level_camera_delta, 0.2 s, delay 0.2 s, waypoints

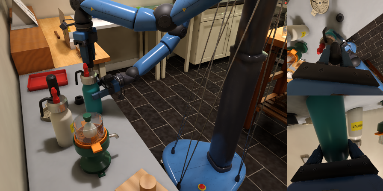R -241 529 828, -82 9 -56, 56 0 -83, 75. L -235 379 859, -1 100 0, 39 1 92, 33. Base. Camera 640, -1 55 83, 100 1 0

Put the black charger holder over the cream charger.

R500500500500500500490 L500513500500500500467 B500501500
